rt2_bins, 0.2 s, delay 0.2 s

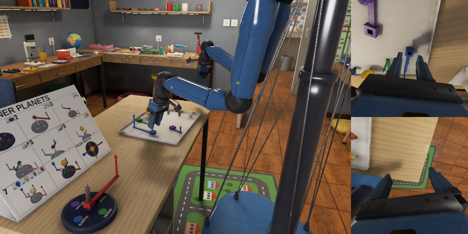R 476 -298 139, 16 -3 -99, 56 -82 12, 94. L 490 171 57, 29 -4 -96, 13 99 0, 36. Base. Camera -106 1075 535, 44 -81 -38, -88 -48 2

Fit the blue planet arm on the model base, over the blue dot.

0 128 128 128 128 128 128 0 131 127 119 128 128 128 157 128 128 128
